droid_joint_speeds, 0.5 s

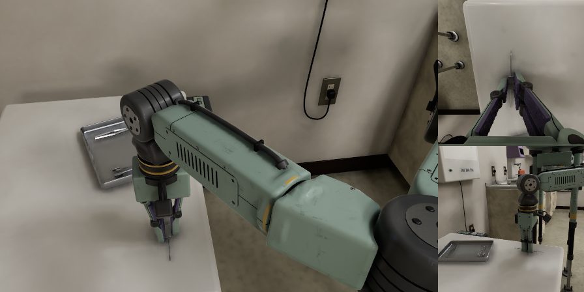R joints -51 99 91 110 -98 -86 32, 696 -35 718, 0 0 -100, 100 -1 0, 11. Torso joints 507. Camera 683 414 1277, -13 -75 -65, -99 16 1

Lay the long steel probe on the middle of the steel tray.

[-0.01, 0.08, -0.09, 0.01, -0.06, -0.02, 0.02, 1.00, 0.000]
